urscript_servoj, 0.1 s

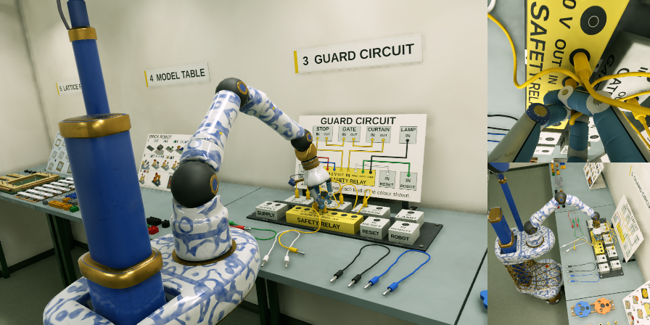R joints -21 52 -28 86 9 40 13, 616 -34 811, 10 -26 -96, 96 -24 17, 24, tips 0 16 131, 0 -21 131, 24 1 128. Torso joints 499. Base. Camera -553 -697 1322, 73 64 -24, 63 -77 -12
servoj([-0.3746, 0.9068, -0.4828, 1.5072, 0.1657, 0.7068, 0.2202])
rq_move(212)
set_thumb([0.000, 0.016, 0.131])
set_index([0.000, -0.021, 0.131])
set_middle([0.024, 0.001, 0.128])
set_torso([0.499])
set_base([0.000, 0.000, 0.0000])

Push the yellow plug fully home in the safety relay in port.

servoj([-0.3827, 0.9112, -0.4852, 1.5057, 0.1643, 0.7063, 0.2274])
rq_move(238)
set_thumb([0.000, 0.014, 0.130])
set_index([0.001, -0.008, 0.137])
set_middle([0.012, -0.004, 0.131])
set_base([0.000, 0.000, -0.0001])
